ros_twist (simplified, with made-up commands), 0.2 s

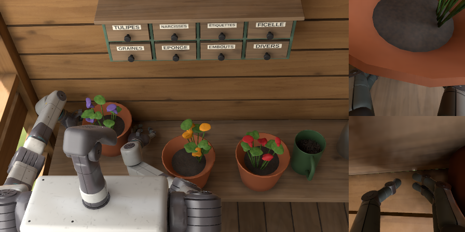R 748 -5 639, 88 -12 -47, 13 99 0, 23, tips 0 -21 145, 12 19 147, -12 19 147. L 703 221 668, -2 -64 -76, -100 -4 5, 96, tips 0 58 145, 12 -56 146, -12 -56 146. Camera -469 -264 2260, 62 6 -78, 3 -100 -5

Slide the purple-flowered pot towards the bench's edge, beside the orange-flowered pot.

right_twist: {linear: {x: -0.062, y: 0.004, z: 0.001}, angular: {x: -0.01, y: 0.00, z: 0.03}}
right_gripper: {position: 0.023}
right_thumb: {thumb_x: 0.000, thumb_y: 0.000, thumb_z: 0.000}
right_index: {index_x: 0.000, index_y: 0.000, index_z: 0.000}
right_middle: {middle_x: 0.000, middle_y: 0.000, middle_z: 0.000}
left_twist: {linear: {x: -0.065, y: -0.039, z: 0.003}, angular: {x: 0.00, y: 0.00, z: -0.05}}
left_gripper: {position: 0.096}
left_thumb: {thumb_x: 0.000, thumb_y: 0.000, thumb_z: 0.000}
left_index: {index_x: 0.000, index_y: 0.000, index_z: 0.000}
left_middle: {middle_x: 0.000, middle_y: 0.000, middle_z: 0.000}
